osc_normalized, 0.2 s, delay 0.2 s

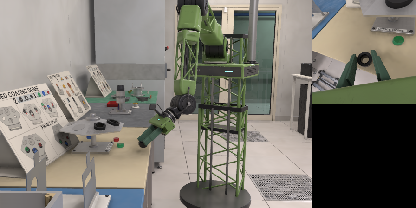R 1025 94 44, 72 -39 -57, -48 -88 0, 38. Base. Camera 2095 843 417, -83 -53 -16, -54 84 0

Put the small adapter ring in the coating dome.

[-0.043, -0.200, 0.201, -0.002, -0.071, -0.008, 0.45, 0.000, 0.000, 0.000]
